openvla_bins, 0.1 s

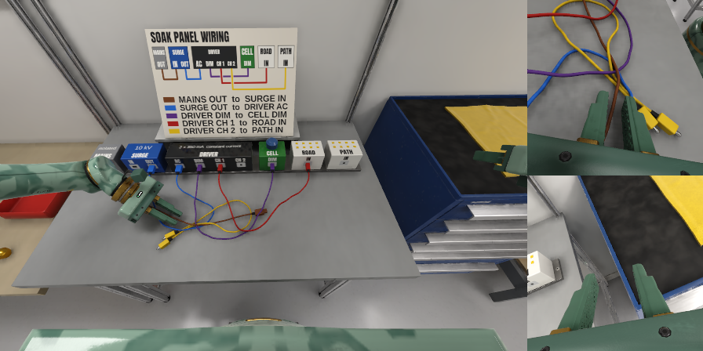R 487 -38 445, 15 -18 97, 98 15 -12, 40. L -246 116 583, 74 57 37, -28 75 -59, 17. Base. Head 0 52. Camera 563, 0 -62 -79

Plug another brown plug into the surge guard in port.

128 128 128 128 128 128 92 128 130 131 128 128 128 39 128 128 128 128 128
